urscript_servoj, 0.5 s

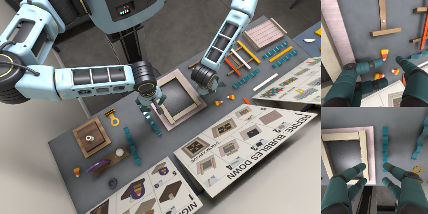R joints 104 43 -112 117 -87 71 -16, 412 -123 131, 2 5 -100, -3 -100 -5, 35, tips 19 -25 131, 19 26 132, -19 25 131, -19 -25 131. L joints 100 15 -128 90 -90 75 154, 478 145 49, 6 37 -93, 14 92 38, 27, tips 18 52 131, 19 9 117, -19 19 107, -19 74 125. Torso joints 782. Base. Camera 616 -210 739, -27 16 -95, 55 84 -1
servoj([1.8166, 0.7535, -1.9597, 2.0463, -1.5135, 1.2392, -0.2855]) # right
rq_move(175) # right
set_thumb([0.019, -0.025, 0.131]) # right
set_index([0.019, 0.026, 0.132]) # right
set_middle([-0.019, 0.025, 0.131]) # right
set_ring([-0.019, -0.025, 0.131]) # right
servoj([1.7476, 0.2674, -2.2262, 1.5677, -1.5688, 1.3140, 2.6853]) # left
rq_move(193) # left
set_thumb([0.018, 0.052, 0.131]) # left
set_index([0.019, 0.009, 0.117]) # left
set_middle([-0.019, 0.019, 0.107]) # left
set_ring([-0.019, 0.074, 0.125]) # left
set_torso([0.782])
set_base([0.000, 0.000, 0.0000])

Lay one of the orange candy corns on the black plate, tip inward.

servoj([1.9039, 1.3286, -1.9932, 2.0934, -1.4394, 1.2717, -0.7005]) # right
rq_move(174) # right
set_index([0.019, 0.026, 0.131]) # right
servoj([1.7490, 0.2682, -2.2257, 1.5684, -1.5686, 1.3145, 2.6851]) # left
rq_move(192) # left
set_thumb([0.018, 0.053, 0.131]) # left
set_middle([-0.019, 0.021, 0.102]) # left
set_ring([-0.019, 0.081, 0.122]) # left
set_base([0.000, 0.000, 0.0003])
